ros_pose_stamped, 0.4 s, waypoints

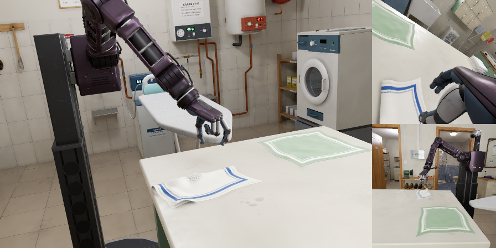R 309 -567 126, 0 0 -100, 85 -53 0, 44, tips 13 11 105, 20 68 105, 5 68 106, -8 34 55, -18 33 50. Camera 39 -1390 425, 23 93 -27, 96 -26 -9
pose: {position: {x: 0.3087, y: -0.5671, z: 0.1256}, orientation: {x: 0.875, y: 0.483, z: -0.001, w: 0.002}}
gripper: {position: 0.0441}
thumb: {thumb_x: 0.0126, thumb_y: 0.0111, thumb_z: 0.1048}
index: {index_x: 0.0201, index_y: 0.0680, index_z: 0.1052}
middle: {middle_x: 0.0052, middle_y: 0.0676, middle_z: 0.1056}
ring: {ring_x: -0.0080, ring_y: 0.0336, ring_z: 0.0553}
little: {little_x: -0.0178, little_y: 0.0330, little_z: 0.0498}

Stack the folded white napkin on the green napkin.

pose: {position: {x: 0.3578, y: -0.5507, z: 0.1517}, orientation: {x: 0.729, y: 0.685, z: -0.002, w: 0.001}}
gripper: {position: 0.0437}
thumb: {thumb_x: 0.0125, thumb_y: 0.0115, thumb_z: 0.1040}
index: {index_x: 0.0201, index_y: 0.0681, index_z: 0.1051}
middle: {middle_x: 0.0051, middle_y: 0.0678, middle_z: 0.1056}
ring: {ring_x: -0.0080, ring_y: 0.0335, ring_z: 0.0552}
little: {little_x: -0.0174, little_y: 0.0331, little_z: 0.0492}
